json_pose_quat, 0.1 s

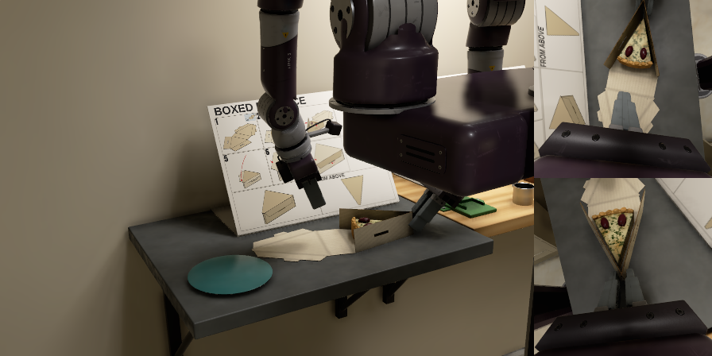R 382 -164 25, 21 60 -77, 94 -33 0, 15. L 453 35 96, 7 -41 -91, -92 32 -21, 0. Base. Camera -523 660 522, 84 -44 -31, -48 -88 -5
{"right": {"position": [0.382, -0.164, 0.025], "rotation": [0.196, -0.767, -0.544, -0.277], "gripper": 0.015}, "left": {"position": [0.453, 0.035, 0.096], "rotation": [0.089, 0.551, -0.807, 0.193], "gripper": 0.000}, "base": [0.000, 0.000, 0.000]}

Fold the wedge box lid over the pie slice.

{"right": {"gripper": 0.006}, "left": {"position": [0.470, 0.084, 0.089], "rotation": [0.006, 0.551, -0.808, 0.210]}}
